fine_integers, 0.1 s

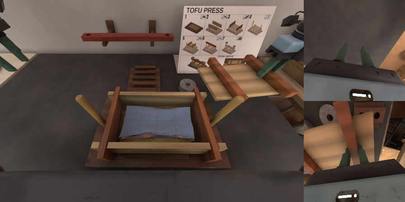R 528 -413 154, -1 0 -100, 12 -99 0, 24. L 509 416 212, -1 -1 -100, -100 2 1, 40. Base. Head 0 55. Camera 228 0 406, 57 0 -82, 0 -100 0
52776,-41306,15350,-31344,-1923,162,2374,50945,41612,21246,21940,-22306,-13,4043,0,0,0,-9,9593

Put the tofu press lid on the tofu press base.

52631,-38979,15683,-31194,-1272,281,0,50936,41625,21253,21940,-22307,-5,4043,-2,2,0,-18,9590
